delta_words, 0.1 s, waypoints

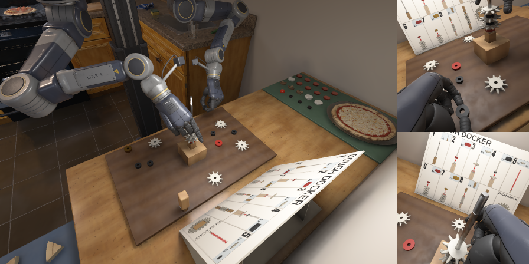R -17 415 413, 31 93 20, 54 0 -84, 72, tips 15 -12 123, 15 105 124, 6 43 74, -10 40 66, -21 39 60. L 37 517 638, -37 91 -17, -43 0 90, 8, tips 18 -30 106, 18 -62 108, 6 -44 67, -10 -41 60, -22 -40 54. Base. Camera 584, 1 72 69, 100 -2 0

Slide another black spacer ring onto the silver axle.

R left 17 up 3 near 11 tipaway 0 close 22t500516500i500483499m500500500r500500499l500499500 L up 26 near 22 cw 1 close 3t500499500i500504498m500500500r501501501l500500500 B500500500
